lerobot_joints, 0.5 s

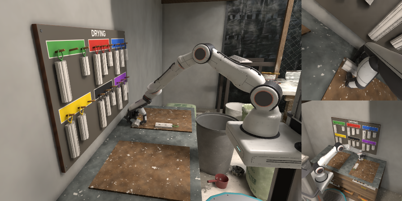R joints 33 54 78 -124 -26 115, 730 -341 793, -1 0 -100, 100 -8 -1, 33, tips 22 29 160, 22 104 162, 9 62 105, -14 57 94, -30 55 84. Torso joints 537. Base. Camera 505 857 1382, 9 -94 -32, -100 -9 -1
{"j1.pos": 33.3, "j2.pos": 54.3, "j3.pos": 77.8, "j4.pos": -123.7, "j5.pos": -25.7, "j6.pos": 115.3, "grip.pos": 24, "thumb_x.pos": 21.9, "thumb_y.pos": 28.6, "thumb_z.pos": 159.8, "index_x.pos": 22.1, "index_y.pos": 103.7, "index_z.pos": 162.0, "middle_x.pos": 9.1, "middle_y.pos": 61.8, "middle_z.pos": 105.4, "ring_x.pos": -14.0, "ring_y.pos": 57.3, "ring_z.pos": 93.5, "little_x.pos": -30.0, "little_y.pos": 55.3, "little_z.pos": 84.5, "t1.pos": 537.0, "forward.pos": 0.0, "left.pos": 0.0, "turn_left.pos": 0.0}

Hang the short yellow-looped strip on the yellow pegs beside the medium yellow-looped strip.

{"j1.pos": 33.3, "j2.pos": 54.8, "j3.pos": 77.8, "j4.pos": -122.8, "j5.pos": -25.4, "j6.pos": 114.1, "grip.pos": 8, "thumb_x.pos": 22.7, "thumb_y.pos": 36.2, "thumb_z.pos": 157.2, "index_x.pos": 23.6, "index_y.pos": 96.5, "index_z.pos": 157.7, "middle_x.pos": 9.1, "middle_y.pos": 61.8, "middle_z.pos": 101.4, "ring_x.pos": -14.0, "ring_y.pos": 57.3, "ring_z.pos": 89.5, "little_x.pos": -30.0, "little_y.pos": 56.3, "little_z.pos": 81.5, "t1.pos": 536.9, "forward.pos": 0.0, "left.pos": 0.1, "turn_left.pos": 0.0}
